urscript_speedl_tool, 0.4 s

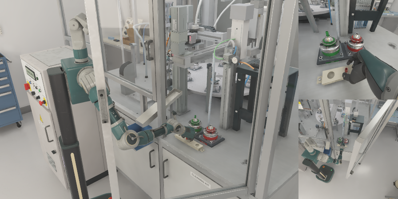R 197 990 1513, -4 85 53, 100 -1 9, 17, tips 15 24 124, 15 69 125, 6 43 74, -10 40 66, -21 39 59. Base. Camera 1034, -2 43 90, 100 5 0

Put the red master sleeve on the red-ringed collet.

speedl(in_tool([-0.008, -0.001, 0.013, 0.00, 0.00, 0.00]), a=5)
rq_move(240)
set_thumb([0.000, 0.014, 0.000])
set_index([0.000, -0.013, 0.001])
set_middle([0.000, 0.000, 0.000])
set_ring([0.000, 0.000, 0.000])
set_little([0.000, 0.000, 0.000])
set_base([0.000, 0.000, 0.000])
